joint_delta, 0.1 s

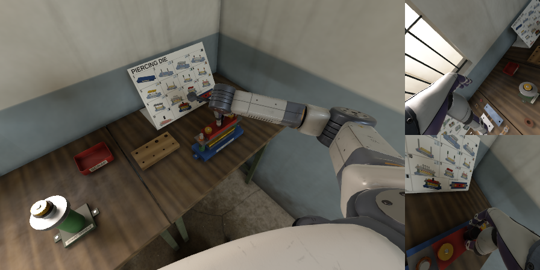R joints 56 48 -67 106 30 -91 87, 575 -271 994, 0 -1 -100, 82 -58 0, 23, tips 14 27 125, 24 64 126, 6 65 126, -10 42 56, -22 42 51. L joints 0 86 57 103 92 -110 10, 358 515 1380, 0 0 -100, -100 0 0, 96, tips 15 12 123, 21 -106 124, 4 -106 125, -13 -107 122, -28 -104 102. Torso joints 811. Base. Head -20 51. Camera 122 -26 1517, 60 -22 -77, -35 -94 0

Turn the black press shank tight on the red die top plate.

R495560497518548655325510t501495500i500507500m500506500r500499502l500499501 L500500500501500500501500 B500500500
